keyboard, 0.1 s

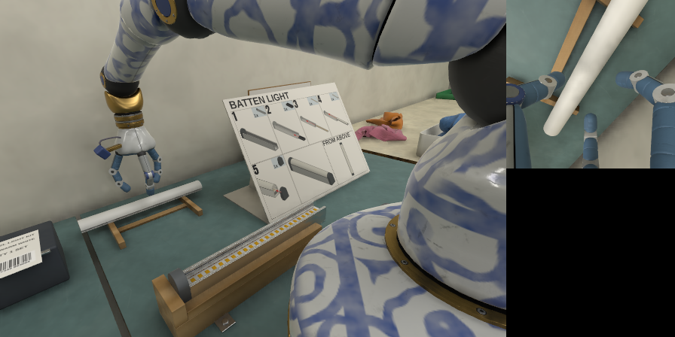R -286 279 602, 0 100 0, -63 0 78, 67, tips 0 -42 146, 36 20 146, -35 21 147. Base. Camera 351, -2 38 92, 100 5 0

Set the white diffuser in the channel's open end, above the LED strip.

> f9 s2
